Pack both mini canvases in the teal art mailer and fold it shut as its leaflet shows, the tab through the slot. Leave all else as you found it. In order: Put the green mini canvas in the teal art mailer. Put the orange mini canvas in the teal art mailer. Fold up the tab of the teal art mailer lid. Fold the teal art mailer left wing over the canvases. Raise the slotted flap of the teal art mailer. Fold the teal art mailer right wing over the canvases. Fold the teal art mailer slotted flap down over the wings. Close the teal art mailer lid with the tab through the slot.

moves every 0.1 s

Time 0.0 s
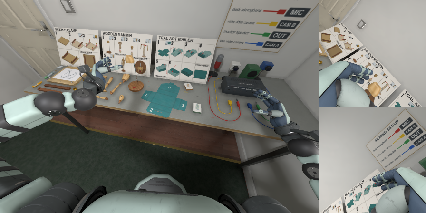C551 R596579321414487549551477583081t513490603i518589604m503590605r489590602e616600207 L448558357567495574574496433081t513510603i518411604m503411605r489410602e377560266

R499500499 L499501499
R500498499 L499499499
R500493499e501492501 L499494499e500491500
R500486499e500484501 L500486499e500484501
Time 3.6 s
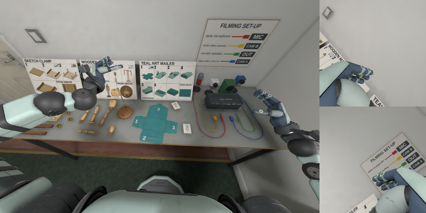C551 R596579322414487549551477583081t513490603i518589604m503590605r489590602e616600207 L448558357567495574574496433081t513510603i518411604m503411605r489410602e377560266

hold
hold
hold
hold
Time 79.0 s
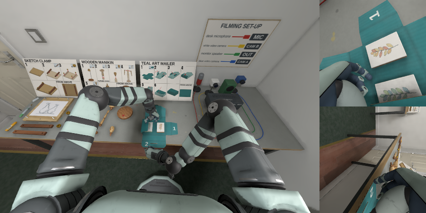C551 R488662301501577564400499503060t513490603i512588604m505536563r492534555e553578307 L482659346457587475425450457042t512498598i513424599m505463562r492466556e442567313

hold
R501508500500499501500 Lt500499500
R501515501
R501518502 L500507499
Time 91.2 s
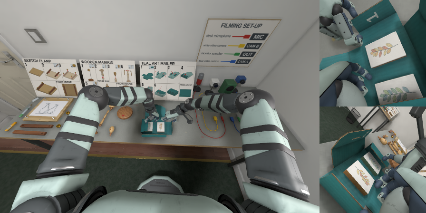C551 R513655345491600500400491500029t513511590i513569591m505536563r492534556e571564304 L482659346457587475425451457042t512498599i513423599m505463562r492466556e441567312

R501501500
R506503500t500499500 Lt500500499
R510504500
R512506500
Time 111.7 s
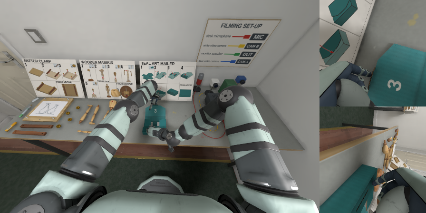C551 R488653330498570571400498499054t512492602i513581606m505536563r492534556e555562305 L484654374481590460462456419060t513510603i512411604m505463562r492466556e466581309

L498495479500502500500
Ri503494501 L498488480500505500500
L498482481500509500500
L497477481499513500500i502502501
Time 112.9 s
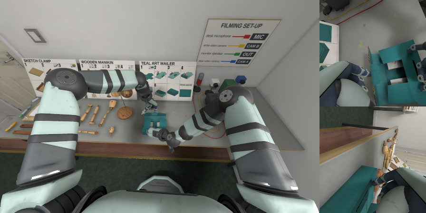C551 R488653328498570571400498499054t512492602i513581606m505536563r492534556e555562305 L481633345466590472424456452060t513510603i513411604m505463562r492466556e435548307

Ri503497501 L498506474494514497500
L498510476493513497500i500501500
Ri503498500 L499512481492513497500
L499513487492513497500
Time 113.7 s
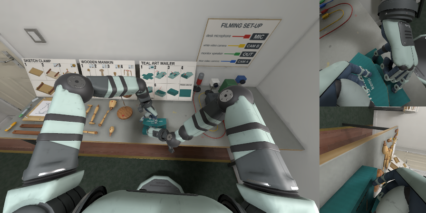C551 R488653328498570571400498499054t512492602i513581606m505536563r492534556e555562305 L480641335461586466410456492060t513510603i513412604m505463562r492466556e436554309

L501508498495507500500i500499500
L500505499497506500500
L500503499499504500500
hold
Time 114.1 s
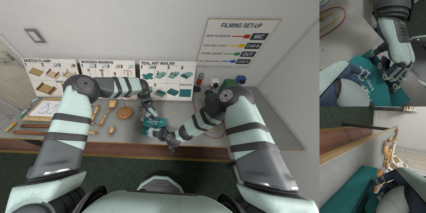C551 R488653328498570571400498499054t512492602i513581606m505536563r492534556e555562305 L480642335459584466410456500060t513510603i512412604m505463562r492466556e440555309

Li501499499
Li501498499
hold
Ri503498500
hold
Ri503499500 L500502500i501496499
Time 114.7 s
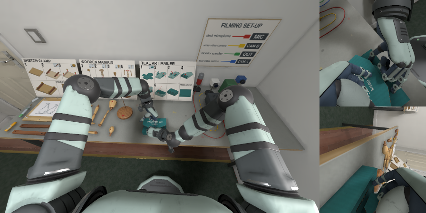C551 R488653328498570571400498499054t512492602i513582605m505536563r492534556e555562305 L480643335459584466410456500059t513510603i513413604m505463562r492466556e440555309

Ri503498501 Li500496499
Ri503497501 Li500496498
hold
Ri503496501
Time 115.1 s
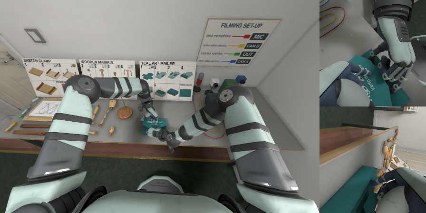C551 R488653328498570571400498499054t512492602i513581605m505536563r492534556e555562305 L480643335459584466410456501061t513510603i514410603m505463562r492466556e440556310

Li499498499
hold
Ri503496501 Li499499500
Ri503495501 Li499500500
Li500501500
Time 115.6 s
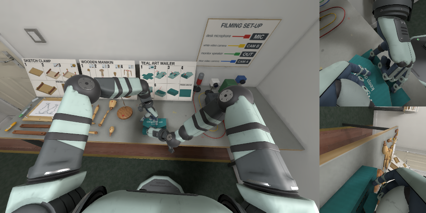C551 R488653328498570571400498499054t512492602i513581605m505536563r492534556e555562305 L480643335459584466410456501061t513510603i513409603m505463562r492466556e440556310

L500501499i500502500
Ri503494501 Li500503501
Li500505502
Li500506502
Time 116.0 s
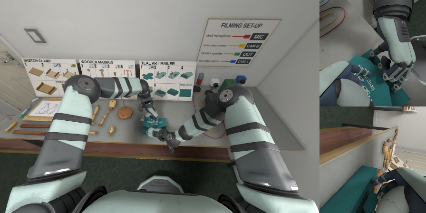C551 R488653328498570571400498499054t512492602i513581605m505536563r492534556e555562305 L480643335459584466410456500060t513510603i513412603m505463562r492466556e440556310

Li500506502
Li500505501
Li500504501
Li500503501
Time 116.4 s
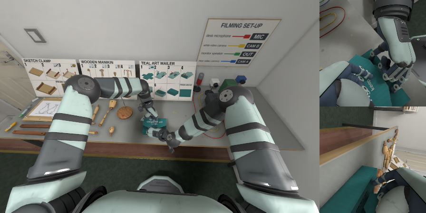C551 R488653328498570571400498499054t512492602i513581605m505536563r492534556e555562305 L480643335459584466410456500057t513510603i513418605m505463562r492466556e440556310

Li500503501
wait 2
Li501500500
hold
Li500499500
Li500498499
hold
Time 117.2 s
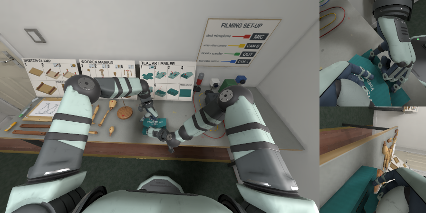C551 R488653328498570571400498499054t512492602i513581605m505536563r492534556e555562305 L480643335459584466410456500056t513510603i513420606m505463562r492466556e440556310

Li500498499
hold
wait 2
R502504497 L500502498i500499500
R502504496 L500503498i500500501
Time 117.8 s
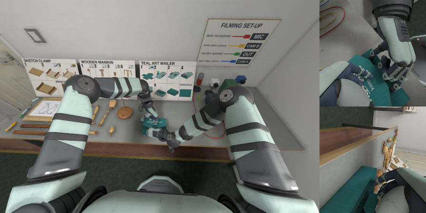C551 R488653328498570571400498499054t512492602i513581605m505536563r492534556e555562305 L480643335459584466410456500056t513510603i513419605m505463562r492466556e440556310

Ri502494502
Li500501500
Li500500499
R501505498 Li500498499
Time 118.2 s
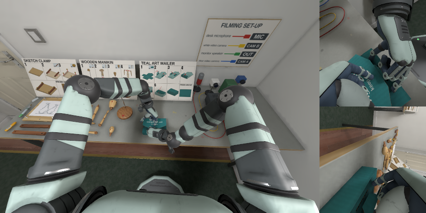C551 R488653328498570571400498499053t512492602i513580606m505536563r492534556e555562305 L480643334459584466410456500056t513510603i513420606m505463562r492466556e440556310

Ri502495501
L500502499
Ri502497500 L500503499
L500504498
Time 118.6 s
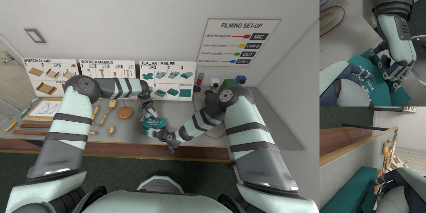C551 R488653328498570571400498499054t512492602i513580606m505536563r492534556e555562305 L480644334459584466410456500056t513510603i513419606m505463562r492466556e440556310

Ri502498500 L500504498i500499500
L500505498
L500505498i499500500
Li500500499
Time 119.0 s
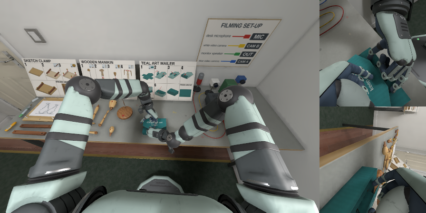C551 R488653328498570571400498499054t512492602i513581605m505536563r492534556e555562305 L480645334459584466410456501057t513510603i512419606m505463562r492466556e440557310

Ri503497501 L500502499
Ri503496501 Li501500500
hold
Li500501501
R501504499i503495501 Li500502501
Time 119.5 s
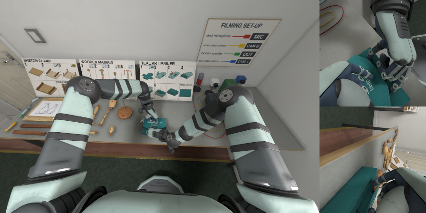C551 R488653328498570571400498499054t512492602i513581606m505536563r492534556e555562305 L480645334459584466410456500056t513510603i513419605m505463562r492466556e440557310

R501504501
R501504503 L500502499
L500503499
R502505502i502495501 L500504500
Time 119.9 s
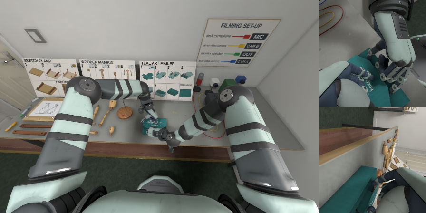C551 R488653329497570571400498499054t513492602i514580606m505536563r492534556e555561306 L480646334459585466410456500056t513510603i513421606m505463562r492466556e440557310

R502504500 L500505500i501499500
R502503499i501494501 L500505499
R501501496 L500506499i500498499
R501498493e504498499 L500506498
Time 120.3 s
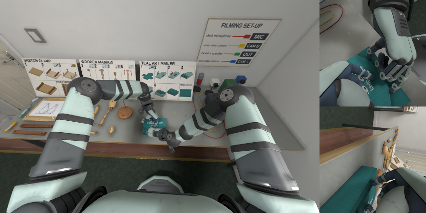C551 R489652328498570571400498499052t514493602i514579606m505536563r492534556e555561305 L480647334459585466410456501055t513510603i514421606m505463562r492466556e440558310

R501495489 L499506498i499497499
R501494489t500499501i500503500 L499507498
R500496493t497497501i498511498 Li498496499
Ri499512498 L498507498
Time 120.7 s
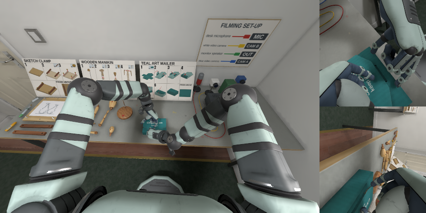C551 R489650325498570571400498499052t516492603i514578606m505536563r492534556e556560305 L481648334460585466410457500054t513510603i514423606m505463562r492466556e440559311

Rt498498500i499509498
Li498495499
hold
R500501499
Li497495499
hold
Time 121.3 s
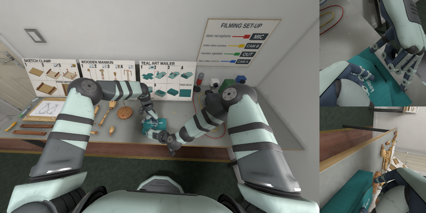C551 R489650325498570571400498499061t513489603i513589604m505536563r492534556e556560305 L481648334460585466409458501054t513510603i514423606m505463562r492466556e440559311

hold
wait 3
R502492496 L496493500i497495499
R506482492 L492480501
R516474490 L482467498i499495499
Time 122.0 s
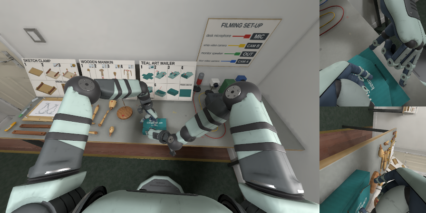C551 R490646323498571571400498499061t513489603i513589604m505536563r492534556e557556303 L479644334459585466410457501057t513510603i511418605m505463562r492466556e439556309

R526472491 L472462492i502494499e476472488
R531471493 L469463490i502494499e473475487
R531472495 L473469490
R529475497 L478476493
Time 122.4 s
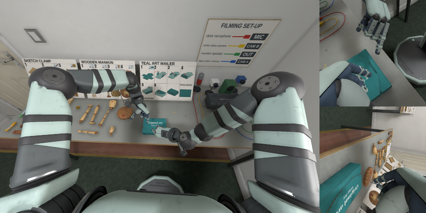C551 R502634320498570571400498499061t513489603i513589604m505536563r492534556e571544297 L468629331459585466410456500060t513510603i513411604m505463562r492466556e428545304

R526479497 L483483495
R521484497 L490491497
R515488497
R508493498
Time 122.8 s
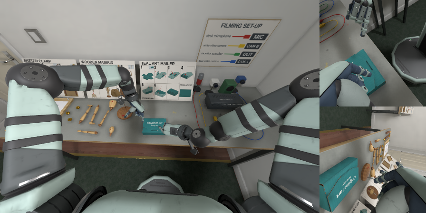C551 R510626319498570571400498499061t513489603i513589604m505536563r492534556e581537289 L463624330459585466410456501060t513510603i513411604m505463562r492466556e424542301

R503499499
L500501499
hold
hold
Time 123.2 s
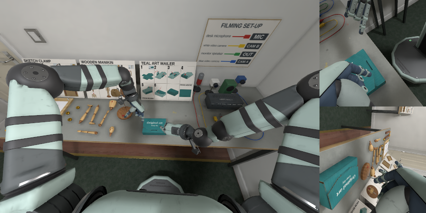C551 R511626319498570571400498499061t513489603i513589604m505536563r492534556e581536288 L463624330459584466410456501060t513510603i513411604m505463562r492466556e424542301

hold
hold
hold
hold
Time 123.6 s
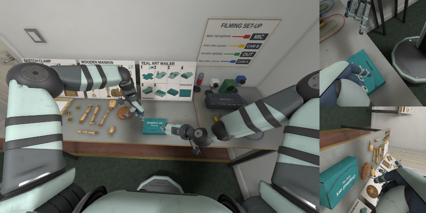C551 R511626319498570571400498499061t513489603i513589604m505536563r492534556e581536288 L463624330459584466410456501060t513510603i513411604m505463562r492466556e424542301

hold
hold
hold
hold
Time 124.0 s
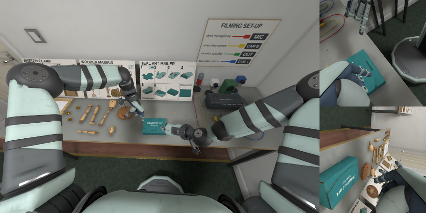C551 R511626319498570571400498499061t513489603i513589604m505536563r492534556e581536288 L463624330459584466410456501060t513510603i513411604m505463562r492466556e424542301

done
